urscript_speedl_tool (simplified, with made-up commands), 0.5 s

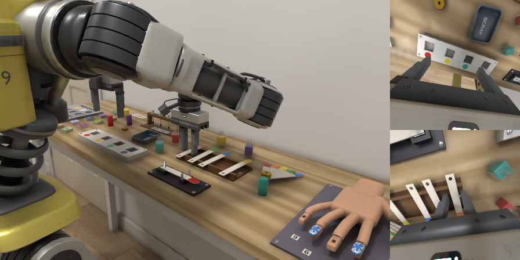R -14 349 836, 0 100 0, -74 0 67, 30. L -278 260 932, 0 100 0, 81 0 -59, 110. Base. Camera 377, 0 33 94, 100 -1 0

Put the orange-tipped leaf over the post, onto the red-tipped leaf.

right: speedl(in_tool([0.007, -0.004, -0.027, 0.00, 0.00, 0.12]), a=5)
right: rq_move(222)
left: speedl(in_tool([0.000, 0.000, 0.000, 0.00, 0.00, 0.00]), a=5)
left: rq_move(0)
set_base([0.000, 0.000, 0.000])
